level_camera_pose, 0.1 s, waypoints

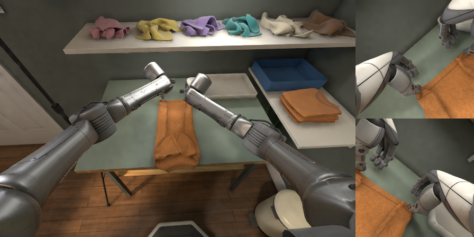R 65 603 704, -3 98 20, -15 -20 97, 30, tips 15 27 134, 25 74 136, 7 74 135, -11 74 131. L -86 601 697, 0 100 -4, -5 -4 -100, 30, tips 15 -28 134, 25 -74 135, 6 -74 135, -12 -74 132. Base. Camera 1443, 0 76 65, 100 0 0
R516651426497598520485480597030t500500500i500500500m500500500r500500500 L479650424500600496495496400030t500500500i500500500m500500500r500500500 B500500500

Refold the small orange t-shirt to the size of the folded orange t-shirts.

R519646424495595531485468594030t500499500i500501500m500501500 L476645422500600508495508400031t500501500i500499500m500500501r500501500
